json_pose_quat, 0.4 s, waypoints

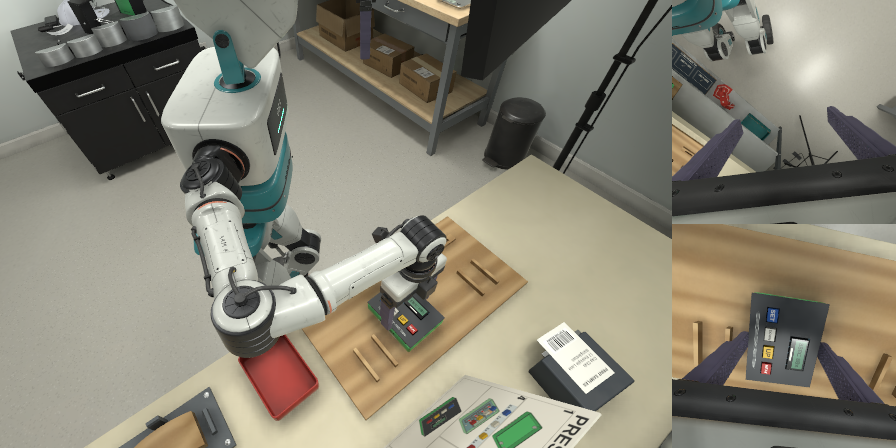R 441 -364 911, 0 0 -100, 76 66 0, 105. L 346 272 1195, 0 0 -100, 0 100 0, 128. Base. Camera 342 -722 1662, -7 62 -78, 100 5 -5
{"right": {"position": [0.441, -0.364, 0.911], "rotation": [0.001, -0.415, -0.910, 0.002], "gripper": 0.105}, "left": {"position": [0.346, 0.272, 1.195], "rotation": [0.000, 0.000, 1.000, 0.000], "gripper": 0.128}, "base": [0.000, 0.000, 0.000]}

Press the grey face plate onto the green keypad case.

{"right": {"position": [0.441, -0.364, 0.901], "rotation": [0.000, -0.415, -0.910, 0.003], "gripper": 0.095}, "left": {"position": [0.347, 0.271, 1.195]}}
